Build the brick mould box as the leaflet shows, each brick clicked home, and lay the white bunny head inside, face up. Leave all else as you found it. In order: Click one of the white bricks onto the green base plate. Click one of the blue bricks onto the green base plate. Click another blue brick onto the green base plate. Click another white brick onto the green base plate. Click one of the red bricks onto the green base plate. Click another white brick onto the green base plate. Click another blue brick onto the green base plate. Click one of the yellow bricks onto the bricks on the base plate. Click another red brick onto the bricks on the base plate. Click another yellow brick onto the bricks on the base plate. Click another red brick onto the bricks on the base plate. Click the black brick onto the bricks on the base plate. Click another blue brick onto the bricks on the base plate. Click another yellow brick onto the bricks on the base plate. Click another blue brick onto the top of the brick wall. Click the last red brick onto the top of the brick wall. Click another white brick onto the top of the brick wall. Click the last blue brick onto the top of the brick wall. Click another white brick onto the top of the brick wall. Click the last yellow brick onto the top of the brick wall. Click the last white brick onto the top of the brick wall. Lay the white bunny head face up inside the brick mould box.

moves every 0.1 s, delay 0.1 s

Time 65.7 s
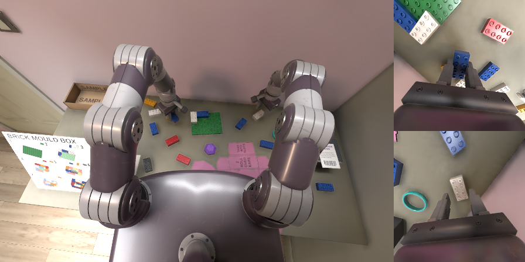C563 R584702383500600500450500587046e569594336 L470699372500600500423500436030e464581336 E500563

L526500489500519499500
L526499489500519499500
L526499489500519500500
L526499489500518500500
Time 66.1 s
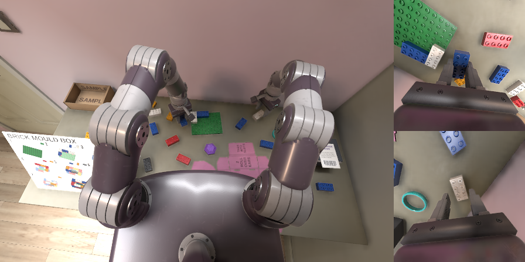C563 R584702383500600500451500587046e569594336 L482699368500600500408500461030e473581334 E500563

L525501490500518500500
L522503490500517499500
L516505493500512499500
L509506495500507500500
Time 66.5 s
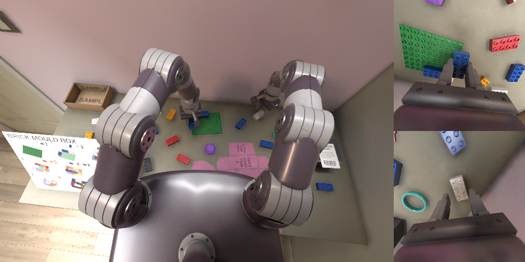C563 R583702383500600500451500587046e569594336 L494700363500600500401500490030e481582331 E500563

R499499499500499500500 L504505497500503500500
L501503499
R499498499
hold
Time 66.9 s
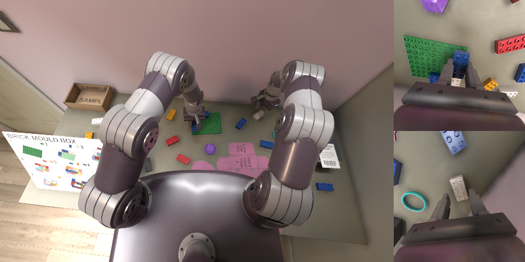C563 R583702383500600500450500586046e569594336 L496703363500600500400500494030e482583331 E500563

hold
R499499499
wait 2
R498499499 L498500499
R497498499 L497500499
R498498499
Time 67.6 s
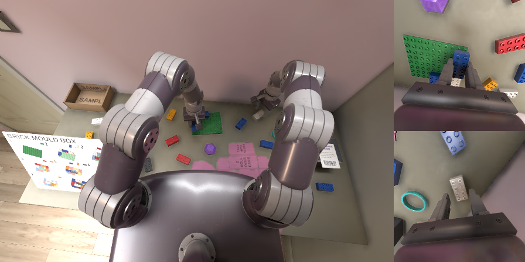C563 R583702383500600500450500587046e569594336 L496703363500600500400500494030e482583332 E500563

hold
hold
hold
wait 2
R499501499500498500500 L500501497
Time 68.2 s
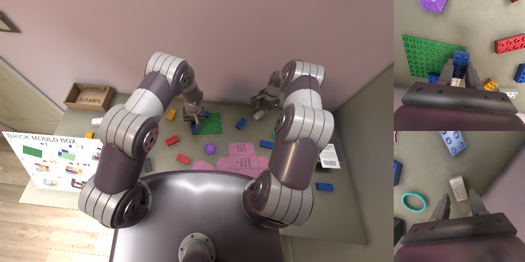C563 R583702383500600500450500587046e569594336 L495703363500600500400500494030e482584332 E500563

R498503498500496500500 L500503495500501500500
R498507498501494500500 L500506496
R498511498501493500500 L500509498
R499513499 L500509500
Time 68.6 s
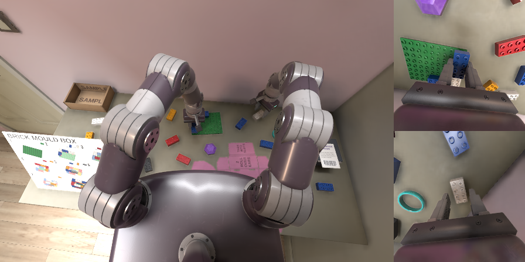C563 R583706382500600500443500582046e569597337 L496706361500600500400499495030e483586332 E500563

R499513499 L499507501
R499510499500500500500 L499505500
R499506499 L499503500
R499502499 L499502500
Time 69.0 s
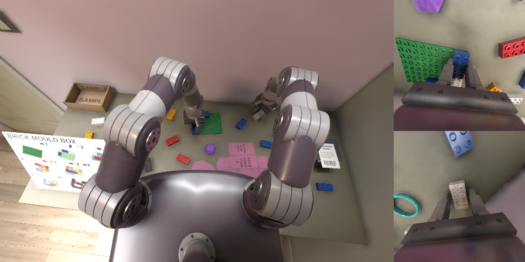C563 R583710382500600500442500581046e569601337 L496708362500600500400500495030e483588332 E500563

R499499499500500500460 L499502499
R499499499500500500460 L499503499
R499499499500500500460 L499507499
R499499499500500500490 L499511499
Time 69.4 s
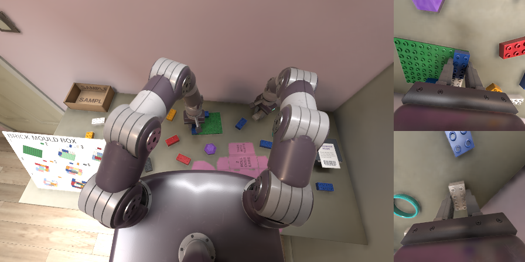C563 R583711383500600500442500581030e569602338 L496709363500600500400500495030e483589334 E500563

R500499500500500500490 L499515499501500499500
R500500501500500500490 L499514499502500500500
L499513499504500500500
L499513499500500500500
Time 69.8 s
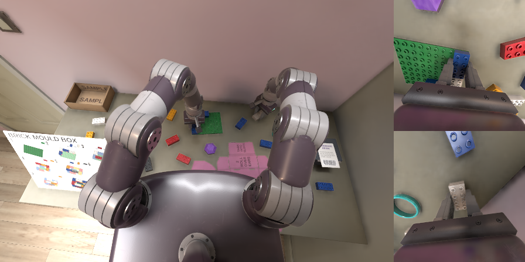C563 R583711383499600500442500582030e570602339 L496710363500600500400500495030e483590335 E500563

L499512499496500500500
L499507499497500499500
L499502499500500499500
L499501498
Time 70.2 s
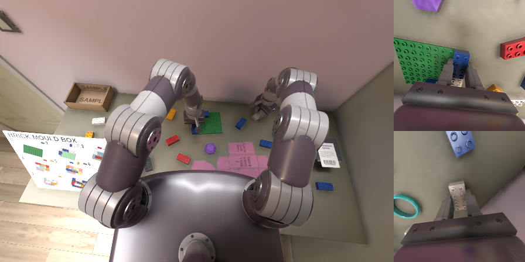C563 R583711383500600500442500582030e569602338 L496710363500600500400500495030e483590334 E500563

hold
hold
L499501498500500500516
hold
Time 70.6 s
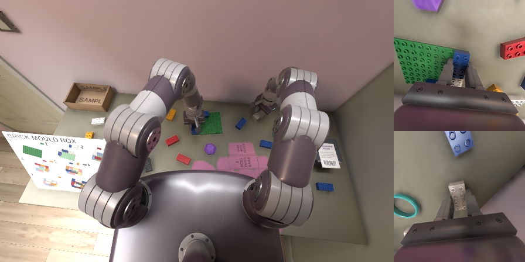C563 R583711383499600500442500582030e569602338 L496710362500600499400500495045e483590333 E500563

hold
hold
R499498498 L500497499
R499490498 L499490499
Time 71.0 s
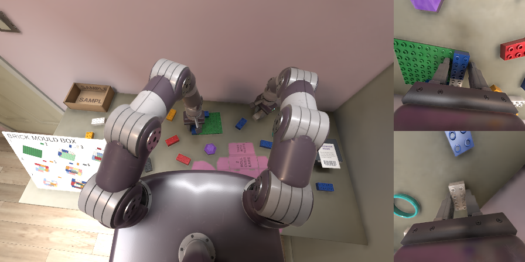C563 R583711382499600500442500581030e569601338 L496710362500600500400500495046e483590333 E500563

R498479500 L497482500501501500500
R493471500500501499500 L492475500501503500500
R486470499500503499500 L485474500500507500500
R473479499500507500500 L475482501499512500500
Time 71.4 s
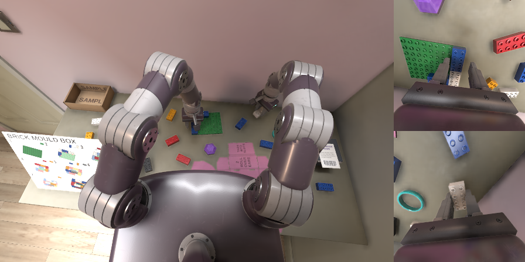C563 R581702382500600501443500582030e568594337 L493702362500600501400500498046e481583332 E500563

R461490500499511501500 L467492503500515500500
R453497501499513500500 L463498504500517500500
R449499501500514500500 L462499504500518501500
R447499500501514501500 L462500503500519501500
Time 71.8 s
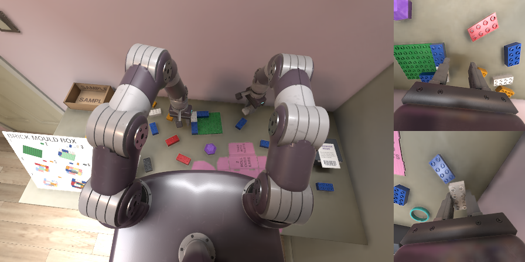C563 R564698383501600500458501591030e559588337 L480699364501600500402501522046e473578333 E500563

R447498500501514501500 L462500503500519501500
R448498500500514500500 L462499503501518501500
R448500500500514500500 L462499503501518500500
R451502501500513501500 L462499504500519500500
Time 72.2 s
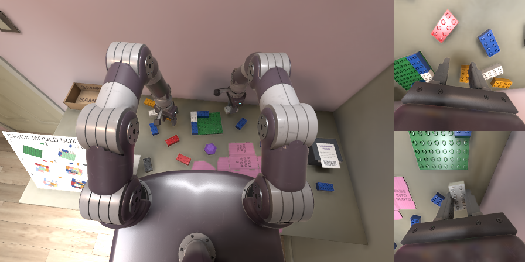C563 R538698383501600500481500598030e541588338 L461699366501600500414501551046e459578335 E500563

R457503501500512501500 L462500504500519501500
R470505500500509501500 L463500504500518501500
R483506499500505501500 L464499503500518501500
R493505500 L464499503501518501500
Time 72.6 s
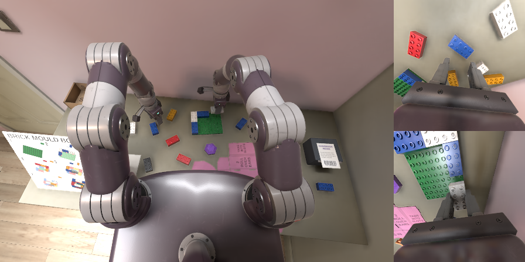C563 R525700384500600500494500600030e534590338 L447699367501600500429501571046e451578336 E500563

R498503500 L463499503501518501500
R500501499501500500500 L463499503500518501500
R501500499 L463499504500519501500
L463499504500519501500
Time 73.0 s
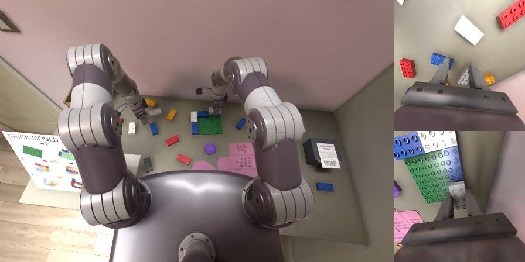C563 R524701384500600500495500600030e533592338 L429699370501600500455501589046e437580335 E500563

L463499503500518501500
L464499503501518501500
L463499503501519501500
L463498504500519501500
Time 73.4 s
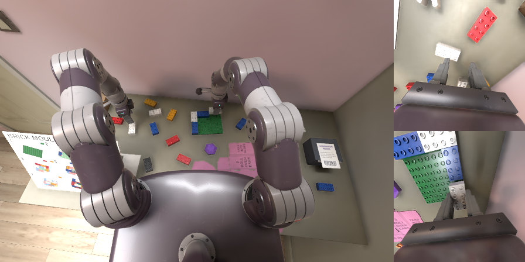C563 R524701384500600500495500600030e533592338 L414699371501600500478500598046e429583334 E500563

L464499503500518500500
L466501503501517500500
L470503503501515501500
L479504502500511501500
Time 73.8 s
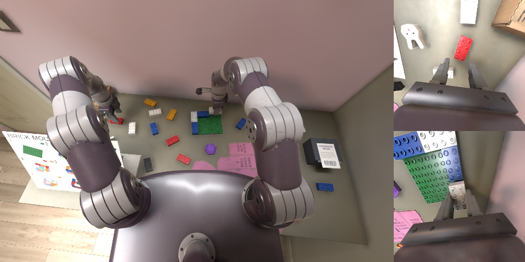C563 R524701384500600500495500600030e533592338 L399699373501600500505500600046e420587333 E500563

L488505501500507501500
L495504500
L500503499
L501501499
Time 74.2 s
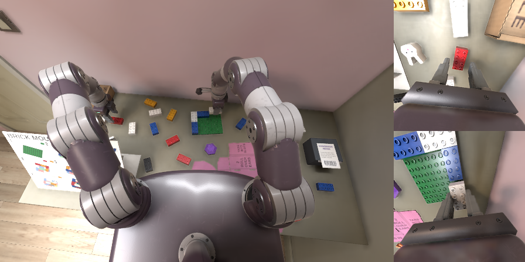C563 R524701384500600500495500600030e533592338 L394702373501600500514500599046e416592333 E500563

hold
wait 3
R502499499 L502498500
L503498500
R502499499
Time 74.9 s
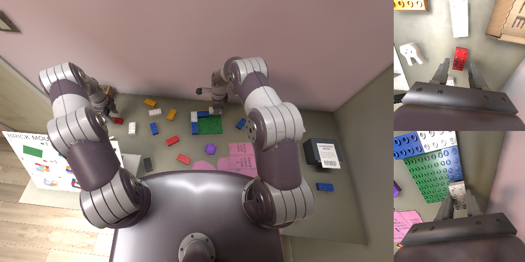C563 R524701384500600500495500600030e533592338 L394702373500600500514500599046e417592333 E500563

hold
hold
hold
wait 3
R501503498 L501502498
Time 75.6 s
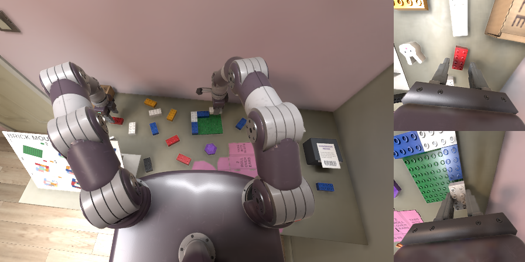C563 R524701384500600500495500600030e534592338 L394702374500600500514500599046e417592333 E500563

R502507498 L501506498500501500500
R501509499 L501511499
R501509499 L501514499500501500500
R500509499 L501514499
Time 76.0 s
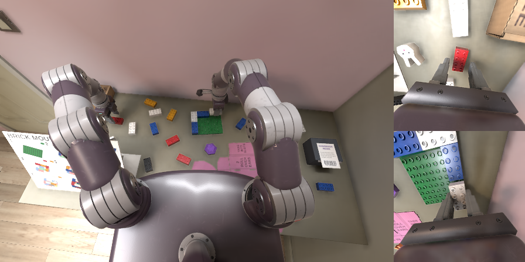C563 R524705384500600500495500600030e534595339 L394706373501600500515500599046e416596334 E500563

R500508499 L501513498
R499505499 L501509499
R500503499 L501505499
R501501499
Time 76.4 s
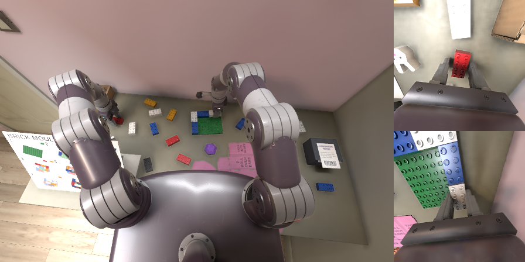C563 R524708384500600500495500600030e533597339 L394711373501600500515500599046e416600334 E500563

R501502499 L501500499501500501460
R501504499 L501499499501500501460
R501507499 L501499499500500500469
R501512499
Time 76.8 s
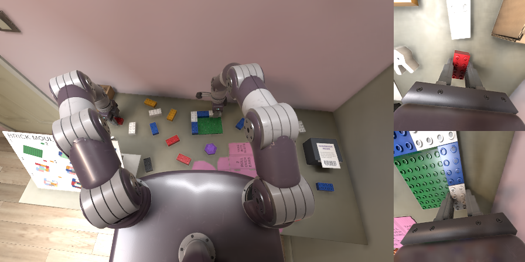C563 R524708384500600500495499600030e533598339 L394712373500600500515500599030e416600334 E500563

R501516499
R501515499499500502500
R501514499500500503500
R501514499500500499500
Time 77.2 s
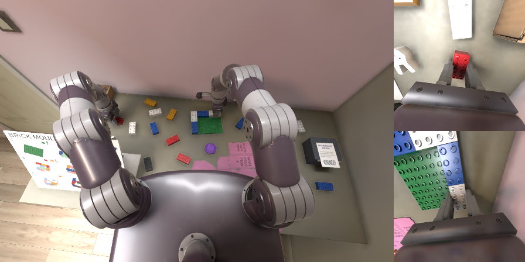C563 R524709386499600500495500600030e534600341 L394712374500600500515500599030e416601336 E500563

R501513499500500496500
R501508498500500497500
R501503498500500499500
R501501498500500500500
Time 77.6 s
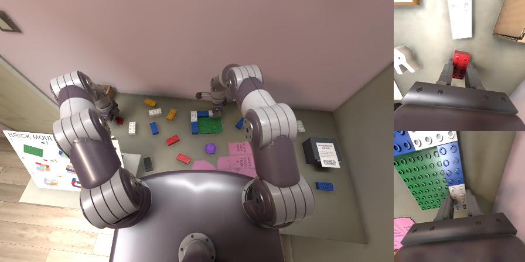C563 R524709385500600501495499600031e533600341 L394712374500600500515500599030e416601336 E500563

hold
hold
hold
hold
hold
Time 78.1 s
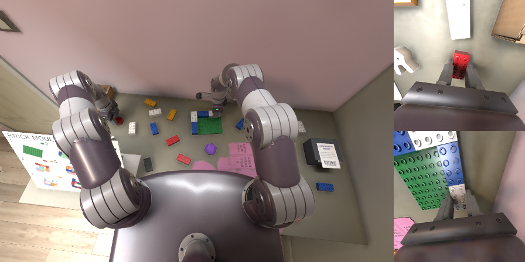C563 R524709384500600501494499600030e533599339 L394712373500600500515500599030e416600334 E500563

hold
hold
hold
R501501499500500500516
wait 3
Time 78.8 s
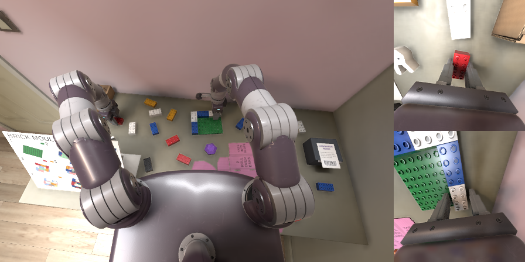C563 R524710384500600500494500600046e533599339 L394712373500600500515500599030e416600334 E500563

R501498499 L501497499
R501491499 L501488499
R503483498 L502478499
R510477497499497501500 L508471498
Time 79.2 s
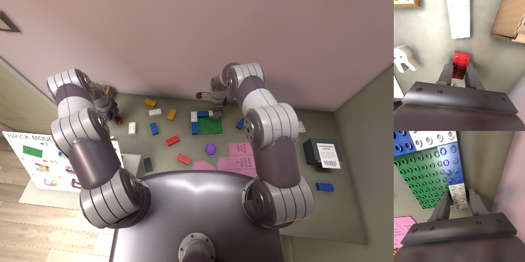C563 R524707383500600501494500600046e533598339 L394709373500600500515500599030e416598334 E500563

R519475496499493501500 L517470496
R531482494500488500500 L532480495500499500500
R541492492500485500500 L545492493499497500500
R547497492500483500500 L552497493499497499500
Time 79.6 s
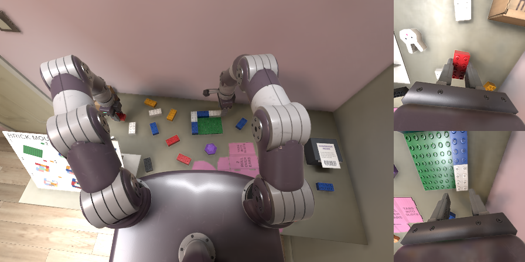C563 R534699382500600500481500598046e539589338 L404699372499600501514499599030e421587333 E500563

R548499491500482500500 L555499493500497499500
R548500491500482499500 L555500492500497499500
R548499491500482499500 L555499491500497499500
R548499490500481499500 L556499492500497499500
